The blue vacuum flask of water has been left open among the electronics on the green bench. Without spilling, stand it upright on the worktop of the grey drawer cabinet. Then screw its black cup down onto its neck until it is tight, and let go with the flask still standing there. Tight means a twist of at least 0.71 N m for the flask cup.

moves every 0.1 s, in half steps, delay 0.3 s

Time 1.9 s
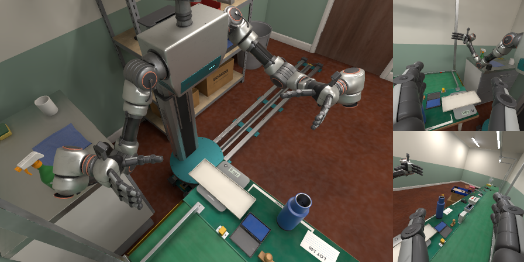C551 R450635318597507476479470407126t500425645i523574647m500574647r477574647e399702374 L572645382411507454454501589126t500576645i523426647m500426647r477426647e590682472

hold
L500502498
L501506494502496500500
L504512485506490499500e506500511
L509522475510484499500e511500519
L513530466512476500500e513502522
L519542461514470500500e514504530
L526554456516464498500e517504536
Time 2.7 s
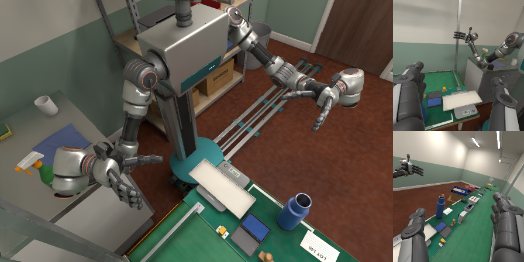C551 R450635318597507476479470407126t500425645i523574647m500574647r477574647e399702374 L573648378415510449448497585126t500576645i523426647m500426647r477426647e591682474

L534566455516458496500e520502544
L543576458514454496500e521502550
L552586467514450496500e522502556
L559596476513448494500e523500562
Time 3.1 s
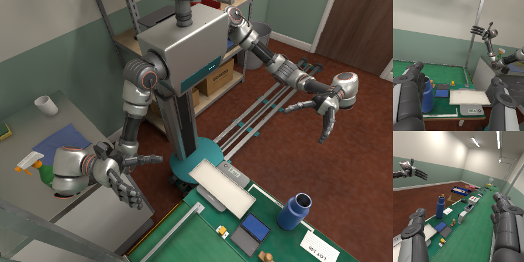C551 R450635318597507476479470407126t500425645i523574647m500574647r477574647e399702374 L578657369428516433431490571126t500576645i523426647m500426647r477426647e595682481

L565600489509448493500e521498564
L572602506505446493500e519496568
L574600524501446492500e520494572
L572596541497450490500e518492572
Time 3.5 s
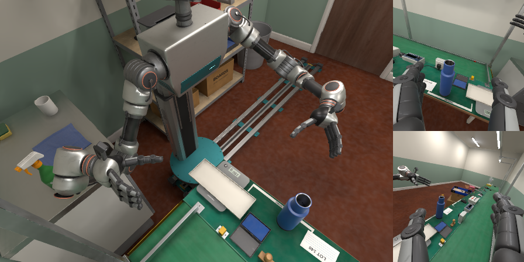C551 R450635318597507476479470407126t500425645i523574647m500574647r477574647e399702374 L593680362462527412407488536126t500576645i523426647m500426647r477426647e599682493

L568590557495454491500e516488573
L564582572493456491500e516484571
L556572583488460489500e511482567
L547560591486466490500e509482563
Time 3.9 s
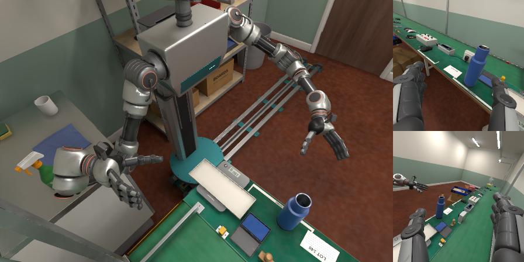C551 R450635318597507476479470407126t500425645i523574647m500574647r477574647e399702374 L609701370499527404400494499126t500576645i523426647m500426647r477426647e603680509

L542552597487470492500e506484560
L531540597485474492500e504484556
L523530594485478492500e501484550
L516522587485482494500e500486542
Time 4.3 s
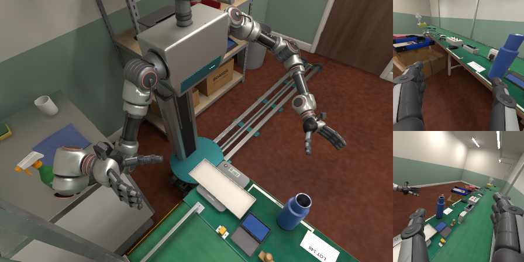C551 R450635318597507476479470407126t500425645i523574647m500574647r477574647e399703374 L620713387524519405403499475126t500576645i523426647m500426647r477426647e605677523

L511514577487486496500e499486536
L507510566489488495500e498488531
L503508552491492495500e499492520
L503504534494494497500e500494514
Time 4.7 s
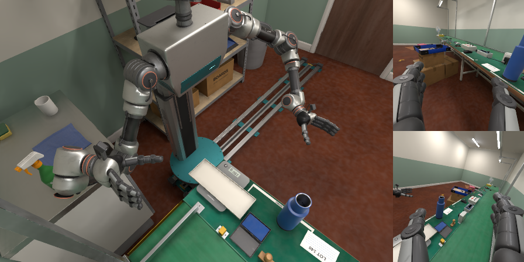C551 R450635318597507476479470407126t500425645i523574647m500574647r477574647e399702374 L625719408540507408408500460126t500576645i523426647m500426647r477426647e605673534

L502502518
L501500506
hold
hold
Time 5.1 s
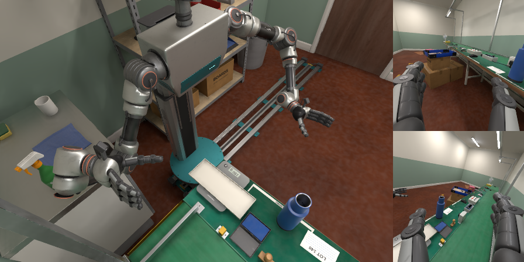C551 R450635318597507476479470407126t500425645i523574647m500574647r477574647e399702374 L626720418545500411411500455126t500576645i523426647m500426647r477426647e605671537

hold
R502500500
R510502501500498502500
R524504501500496502500
R540506501499494504500e518498487
R557508502499490506500e526498480
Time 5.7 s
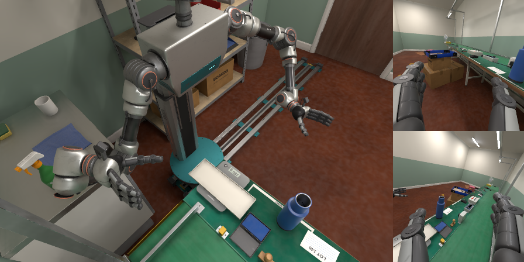C551 R451635318597507477480470407126t500425645i523574647m500574647r477574647e399702373 L626720419545500411411500455126t500576645i523426647m500426647r477426647e605671538

R574508506497488510500e529494476
R586510510496486513500e533492473
R597512517496482513500e536492471
R608514526494480515500e542490468
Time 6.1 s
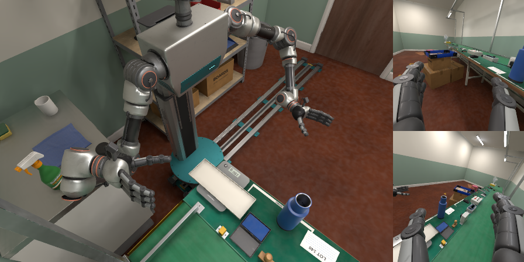C551 R464637319598512484488468406126t500425645i523574647m500574647r477574647e404702369 L626720419545500411411500455126t500576645i523426647m500426647r477426647e605671537

R618514534490480517500e548486465
R623516546487478520500e551482463
R625516556485476520500e553478462
R624520564481476523500e555474462
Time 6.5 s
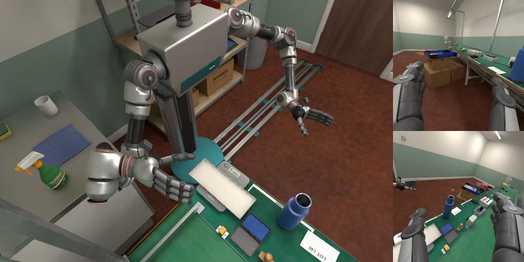C551 R484640323598522495504464407126t500425645i523574647m500574647r477574647e414699362 L626720419545500411411500455126t500576645i523426647m500426647r477426647e605671537

R619524573477476523500
R612528580475476524500
R604532585471478524500
R595536586469478524500e554460466
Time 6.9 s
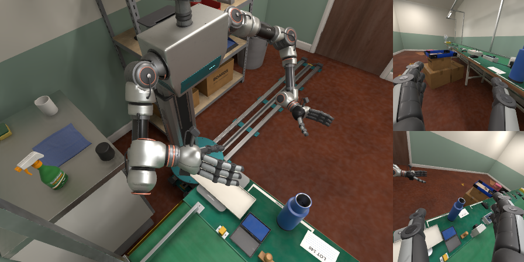C551 R512644336592538508527454415126t500425645i523574647m500574647r477574647e426693354 L626720419545500411411500455126t500576645i523426647m500426647r477426647e605671537

R582542584467478523500e548456467
R567548580465478523500e547456471
R555550575465480521500e545454474
R545552566464482519500e541452476
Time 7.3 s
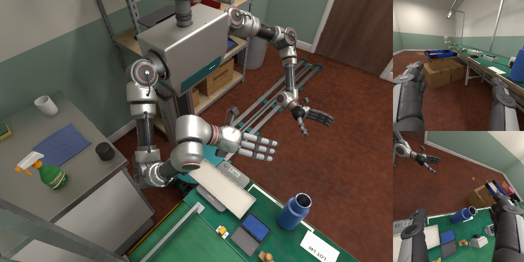C551 R534652355581557512549444433126t500425645i523574647m500574647r477574647e438684346 L626720419545500411411500455126t500576645i523426647m500426647r477426647e605671537

R534556556464482519500e537454479
R524556545464484519500e534454481
R515554536466486517500e530456484
R510550527468488515500e524460487
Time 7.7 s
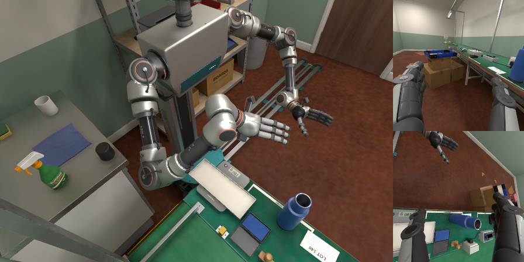C551 R546664370569572505567438458126t500425645i523574647m500574647r477574647e448674341 L626720419545500411411500455126t500576645i523426647m500426647r477426647e605671538

R505546520471488512500e521464489
R500540512475490511500e517466490
R497534506479492511500e513470490
R499528504483494508500e511476494
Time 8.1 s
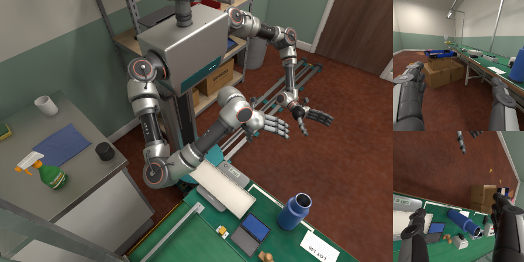C551 R549676377560579491577439482126t500425645i523574647m500574647r477574647e453665338 L626720419545500411411500455126t500576645i523426647m500426647r477426647e605671537

R498522502487496506500e507484495
R498514500490496503500e506488497
R498506500e502494498
hold
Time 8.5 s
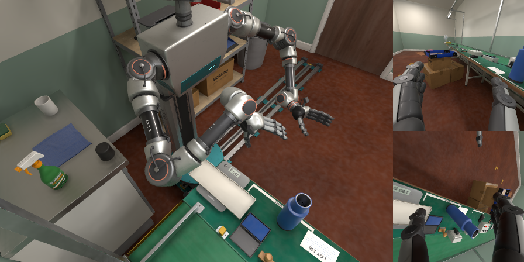C551 R548684379555581482582443495126t500425645i523574647m500574647r477574647e456660337 L626720419545500411411500455126t500576645i523426647m500426647r477426647e605671537

hold
hold
B500501496
B500502486
B500504473
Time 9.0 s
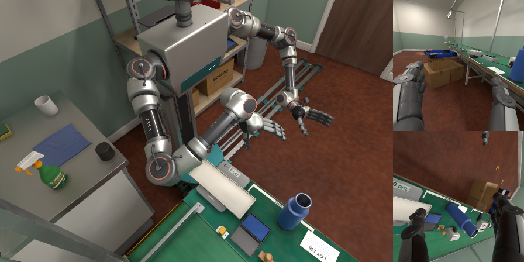C551 R548685379555581480583444498126t500425645i523574647m500574647r477574647e456659336 L626720419545500411411500455126t500576645i523426647m500426647r477426647e605671538

B500507461
B500509450
B499510440
R500502500 B498512433
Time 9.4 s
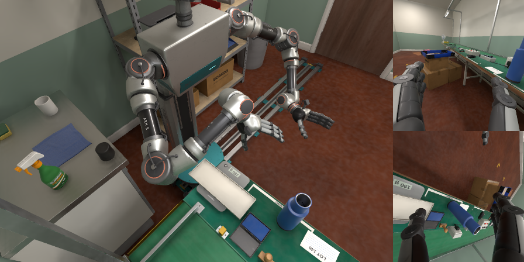C551 R543685375553581477583444493126t500425645i523574647m500574647r477574647e447659339 L623720410540500408408500460126t500576645i523426647m500426647r477426647e610671528

B498513429
B497513427
B497512428
B497511431
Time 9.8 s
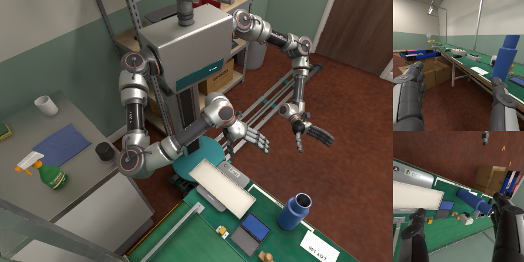C551 R525685366548581467580444478126t500425645i523574647m500574647r477574647e422659350 L610720386522500402402500478126t500576645i523426647m500426647r477426647e620671502

B495509437
B495508446
R498498502 B497507456
B498505467
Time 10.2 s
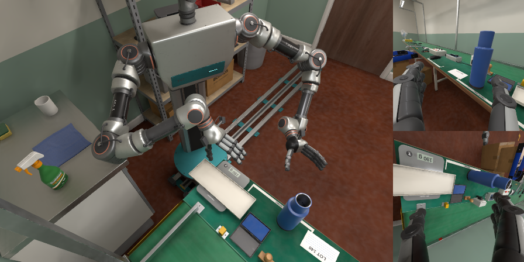C551 R502685361540581458573444461126t500425645i523574647m500574647r477574647e398659367 L589721361500500400400500500126t500576645i523426647m500426647r477426647e624671474

R504500497500500502500 B498503480
B499501492
hold
hold
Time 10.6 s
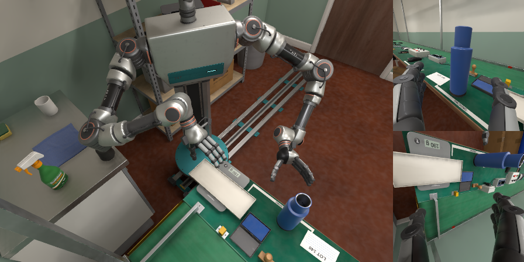C551 R488685360534581453568444452126t500425645i523574647m500574647r477574647e387659377 L574720350487500401401500513126t500576645i523426647m500426647r477426647e624671460

hold
hold
hold
L500500498t500499500i500501500m500501500r500501500
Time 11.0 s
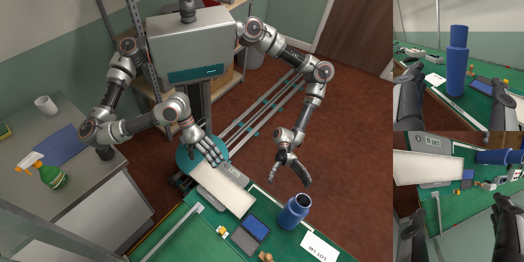C551 R487685361533581453568444452126t500425645i523574647m500574647r477574647e387659377 L574720350487500401401500513126t500576645i523426647m500426647r477426647e624671460

L498504488t500495500i500505500m500505500r500505500
L498508474
L495512452t500496500i500505500m500505500r500505500
L495516434t500496500i500504500m500504500r500504500
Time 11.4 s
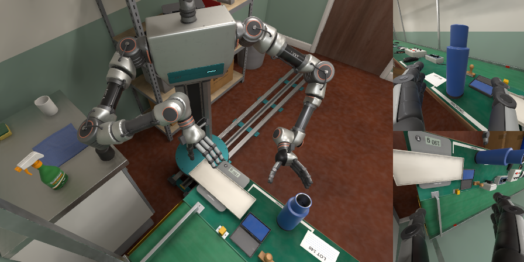C551 R487685361533581453568444452126t500425645i523574647m500574647r477574647e387659377 L574721349487500401401500513126t500575645i523427647m500427647r477427647e623672459

L491518422500498500500i500504500m500504500r500504500
L491516417t500497500i500504500m500504500r500504500
L490512413t500497500i500504500m500504500r500504500
L490510415t500497500i500504500m500504500r500504500
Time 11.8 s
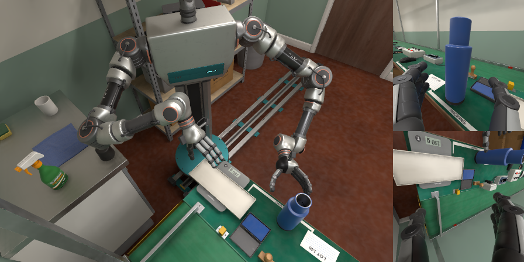C551 R487685361533582453568444452126t500425645i523574647m500574647r477574647e388659378 L573724337487500401401500513117t500569645i523434647m500434647r477434647e617676449

L490506425t500497500i500504500m500504500r500504500
L492504439t500497500i500504500m500504500r500504500
L494504456t500497500i500504500m500504500r500504500
L496502470t500496500i500504500m500504500r500504500
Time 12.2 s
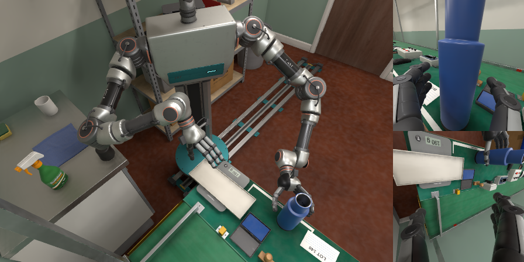C551 R487685360533582453568444452126t500425645i523574647m500574647r477574647e388659377 L570726317487499401401500513108t500565646i523439647m500439647r477439647e606679436

L498500484i500504500m500504500r500504500
Lt500496500i500504500m500504500r500504500
Li500504500m500504500r500504500
Lt500496499i500504500m500504500r500504500
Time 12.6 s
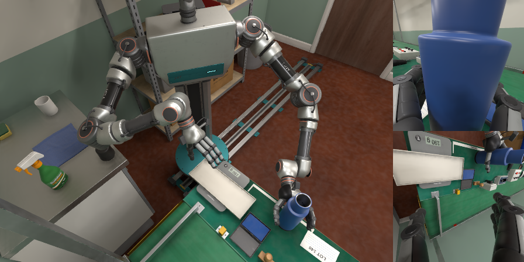C551 R487685360533582453568444452126t500425645i523574647m500574647r477574647e388659378 L569727309487500401401500513099t500561646i523444647m500444647r477444647e601679430

Lt500496499i500504500m500504500r500504500
Lt500498500i500502500m500502500r500502500
Lt500481500i500518500m500518500r500518500
Lt500472500i500514501m500514501r500514501
Lt500471500i500519499m500519499r500519499
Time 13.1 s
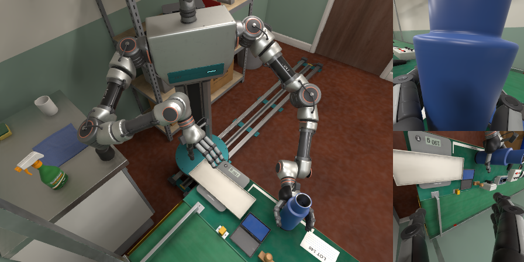C551 R487685360533582453568444452126t500425645i523574647m500574647r477574647e387659378 L569727309488500401401500512089t500556645i523449647m500449647r477449647e602679430

Lt500475498i500518497m500518497r500518497
Lt500477497i500518496m500518496r500518496
Lt500477496i500518495m500518495r500518495
Lt500477494i500517494m500517494r500517494
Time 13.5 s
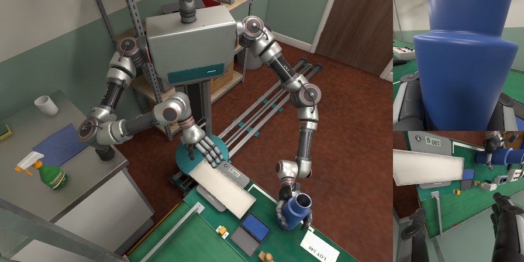C551 R487685360533582453568444452126t500425645i523574647m500574647r477574647e387659378 L569727309488500401401500512040t500528646i523470646m500470646r477470646e602679430

Lt500476493i500516493m500516493r500516493
Li500516493m500516493r500516493
Li500516492m500516492r500516492
hold
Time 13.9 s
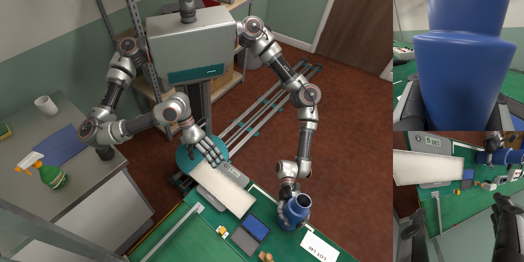C551 R487685360533582453568444452126t500425645i523574647m500574647r477574647e387659378 L569727309487500401401500513022t500524646i523485641m500484641r477484641e602679430

hold
Rt500503500i500497500m500497500r500497500 L500490502
Rt500509500i500491500m500491500r500491500 L498478502e512486502
Rt500511500i500488500m500488500r500488500 L500456500
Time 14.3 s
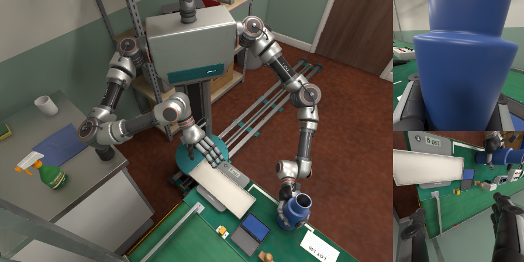C551 R487685360533582453568444452126t500425645i523574647m500574647r477574647e387659378 L569727309487500401401500513020t500524646i523487639m500486639r477486639e602679430

Rt500508501i500500501m500500501r500500501 L500438500
Rt500512502i500495501m500495501r500495501 L495420509500502500500
Rt500499499i500497499m500497499r500497499 L487414520500506500500
Rt500499499i500498499m500498499r500498499 L473422538500510500500
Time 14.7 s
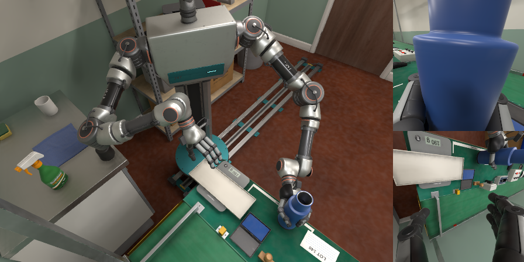C551 R487685360533582453568444452112t500435646i523564647m500564647r477564647e387659378 L569719309488500401401500512020t500524646i523487639m500486639r477486639e606675432

Rt500499498i500499499m500499499r500499499 L461434556502514500500
Rt500510501i500496501m500496501r500496501 L455444567502518500500
Rt500500499i500499500m500499500r500499500 L451452571500518500500e537472535
Rt500506501i500497500m500497500r500497500 L451458571500518500500e530474530
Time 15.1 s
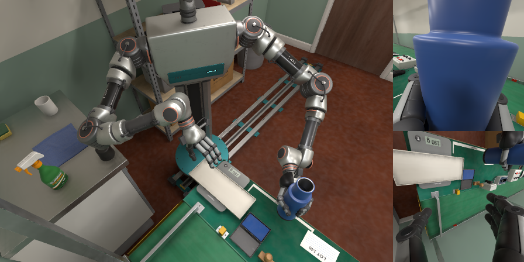C551 R487685360533582453568444452108t500436646i523562647m500562647r477562647e387659378 L564703318481500402402500519020t500524646i523487639m500486639r477486639e615670439

Rt500516501i500491501m500491501r500491501 L452460565500518500500e526476529
Rt500501500i500500499m500500499r500500499 L459464556500516500500
Rt500493499i500503499m500503499r500503499 L466472547500514500500
L476480534500510500500
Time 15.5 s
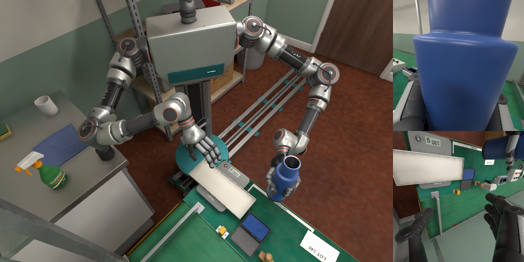C551 R487685360533582453568444452095t500444646i523557647m500557647r477557647e387659378 L553693333469500405405500531020t500524646i523487639m500486639r477486639e622664447

L485486520500506500500
L491492509
Rt500499499 L496496503502502500500
hold
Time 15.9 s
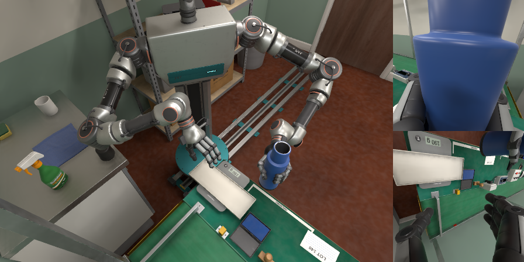C551 R487685360533582453568444452103t500439646i523560647m500560647r477560647e387659378 L547689341462499407407500538020t500524646i523487639m500486639r477486639e625662451

hold
L500498502
B500500495
B500500487
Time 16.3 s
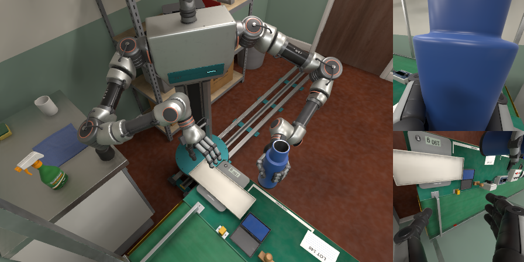C551 R487685360533582453568444452104t500438645i523560647m500560647r477560647e387659378 L547689341462499408408500538020t500524646i523487639m500486639r477486639e625662451

B500500477
L498498500504500497500 B500500468
B500500460
B500500452
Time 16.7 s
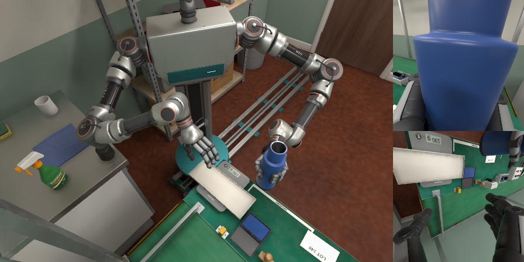C551 R482685360531582451566444449104t500438645i523560647m500560647r477560647e383659381 L541689339458499409409500542020t500524646i523487639m500486639r477486639e623662445

B500500444
B500500438
B500500433
L498496500502500500500 B500500428
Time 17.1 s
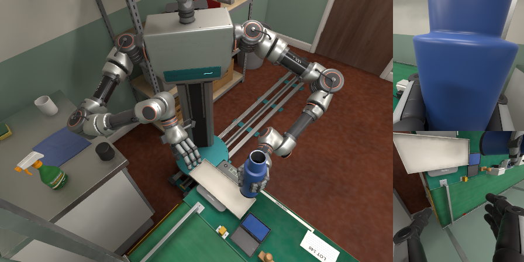C551 R463685361524582447558444440105t500438645i523560647m500560647r477560647e368659396 L518689331445500416416500555020t500524646i523487639m500486639r477486639e615662424

B500500424
B500500422
B500500421
L502498502 B500500421
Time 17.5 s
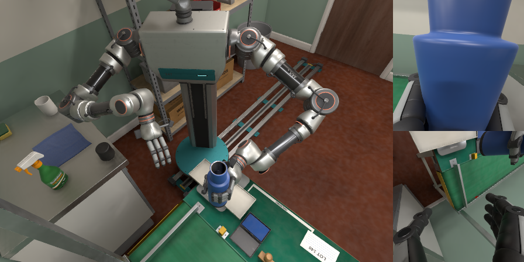C551 R431685368510582443541444428105t500438645i523560647m500560647r477560647e350659422 L477689325426500433433500574020t500524646i523487639m500486639r477486639e597662395

B500500422
B500500425
B500500428
B500500432
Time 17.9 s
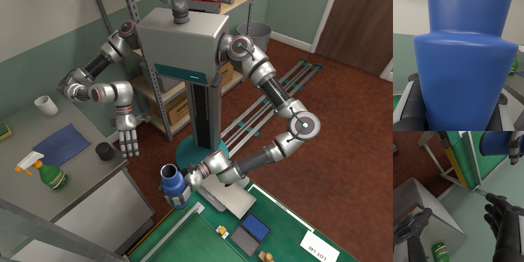C551 R406685381498582442524444421105t500438645i523560647m500560647r477560647e337659455 L442689329413500450450500587020t500524646i523487639m500486639r477486639e570662369

B500500437
B500500444
B500500451
B500500458
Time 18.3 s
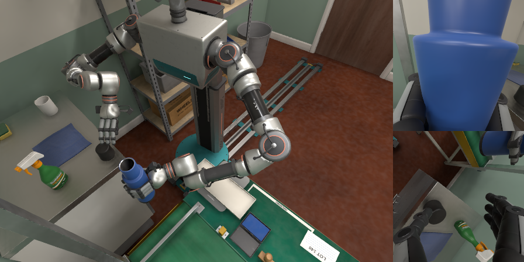C551 R384685398486582444507444417105t500438645i523560647m500560647r477560647e333659485 L408689340405500470470500595020t500524646i523487639m500486639r477486639e542662352

B500500467
B500500476
L502496500502500500500 B500500485
hold
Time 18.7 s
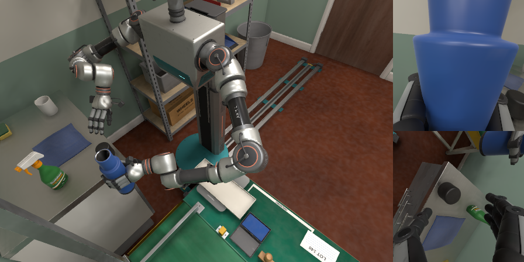C551 R373685412478581446496444417105t500438645i523560647m500560647r477560647e333659504 L389689351402500482482500598020t500524646i523487639m500486639r477486639e523662345

L502498500500500498500
hold
hold
hold
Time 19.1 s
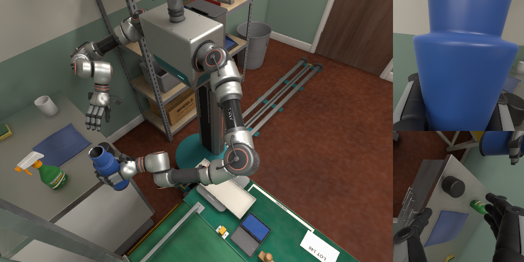C551 R371685414477582447494444417105t500438645i523560647m500560647r477560647e334659508 L385689353401500485485499599020t500524646i523487639m500486639r477486639e520662343

R497506494506502497500t500504500i500497500m500497500r500497500
R496514484513506492500t500506500i500495500m500495500r500495500
R494526473522510487500i500495500m500495500r500495500
R489534461530514482500i500495500m500495500r500495500
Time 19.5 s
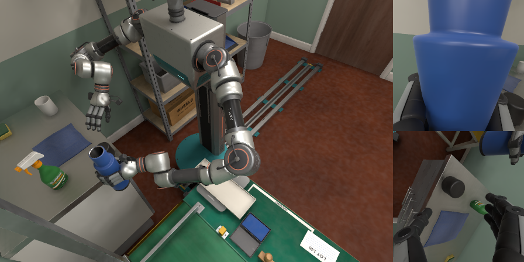C551 R370686413478584450492447416102t500439645i523559647m500559647r477559647e334659507 L385689353401500485485499599020t500524646i523487639m500486639r477486639e520662343

R486540454534516479500t500502500i500495500m500495500r500495500
R486542454535516479500t500502500i500495500m500495500r500495500
R488548455535516479500t500503500i500495500m500495500r500495500
R488552457534516481500t500504500i500495500m500495500r500495500e533488429
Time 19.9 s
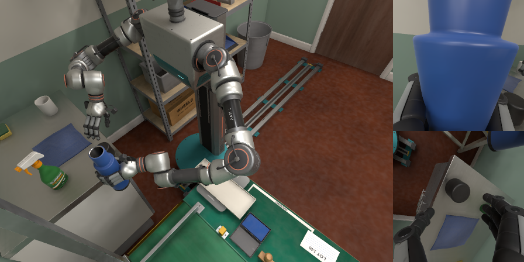C551 R368693406485594470478467408092t500443645i523553646m500553646r477553646e338659495 L385689353401500485485499599020t500524646i523487639m500486639r477486639e520662343

R492560471526514486500t500504500i500495500m500495500r500495500e527496450
R494566489515508492500t500505500i500495500m500495500r500495500
R498556500507504495500t500505500i500495500m500495500r500495500
R500536502502502498500t500505500i500495500m500495500r500495500
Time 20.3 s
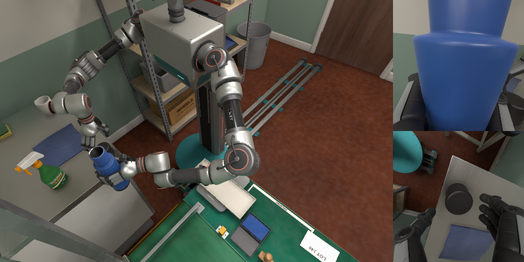C551 R366705398497600496465495407083t500446645i523547646m500547646r477547646e345658480 L385689353401500485485499599020t500524646i523487639m500486639r477486639e520662343

R500518502t500505500i500495500m500495500r500495500
R500506500500500500500t500505500i500495500m500495500r500495500
R500500500t500504500i500495500m500495500r500495500
Rt500499500i500495500m500499500r500495500
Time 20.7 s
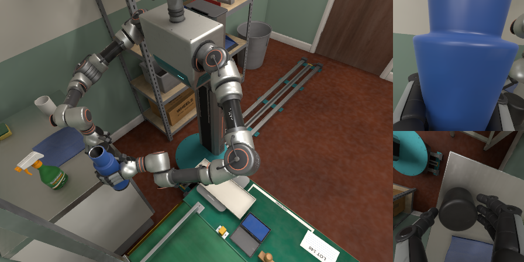C551 R366715398500600500463500407073t500451645i523542646m500542646r477542646e347662479 L385689353401500485485499599020t500524646i523487639m500486639r477486639e520662343

Rt500499500i500495500r500495500
Ri500495500r500495500
Ri500495500r500495500
Ri500495500r500495500
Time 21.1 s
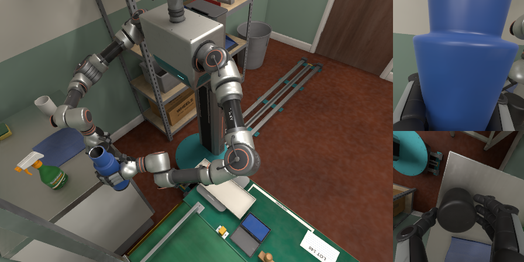C551 R366715397500600500463500407071t500452645i523536646m500540646r477536646e348662479 L385689353401500485485499599020t500524646i523487639m500486639r477486639e520662343

Ri500495500r500501500
Rt500501500i500500501r500499500
Rt500515500i500495499m500493500r500494499
Rt500528496i500488497m500487498r500487497
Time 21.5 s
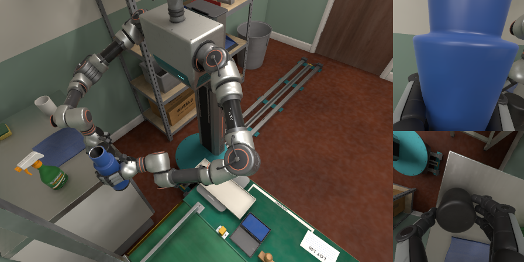C551 R366715397500600500463500407072t500451645i523531647m500540646r477533647e348662479 L385689353401500485485499599020t500524646i523487639m500486639r477486639e520662343

Rt500537492i500482495m500482497r500482496
Rr500481496
Rt500536492i500480495m500480497r500480495
hold
